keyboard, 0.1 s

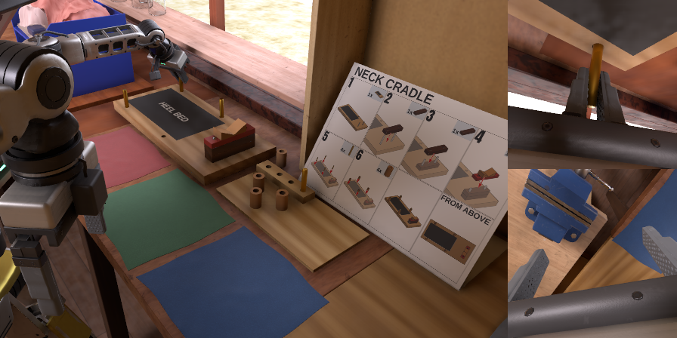R -191 362 358, 0 100 0, 8 0 100, 110. L -218 557 1338, 28 82 50, -87 0 50, 11. Base. Camera 1517, 1 56 83, 100 -1 0

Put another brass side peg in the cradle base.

L> f2 x11
